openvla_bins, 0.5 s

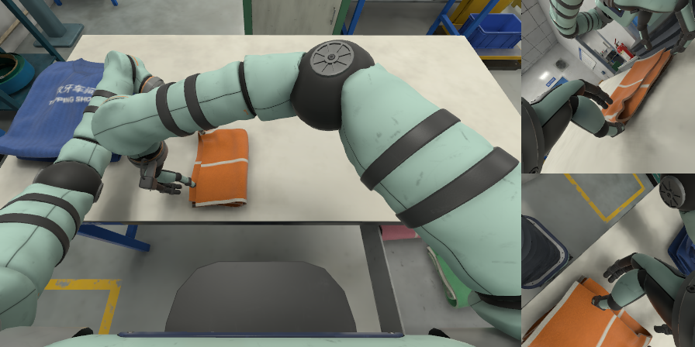R -175 31 491, 58 37 73, -82 27 51, 38, tips 13 14 104, 18 65 106, 3 64 105. L -168 -115 566, 43 57 70, -80 -12 59, 38, tips 13 -14 104, 18 -64 105, 4 -65 105. Base. Head 0 53. Camera 1298, 0 -45 -89

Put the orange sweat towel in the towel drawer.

126 124 122 129 128 132 158 128 122 128 128 134 128 128 135 128 124 123 120 130 122 123 122 128 128 128 128 128 128 128 128 128 128 128 128 128 128
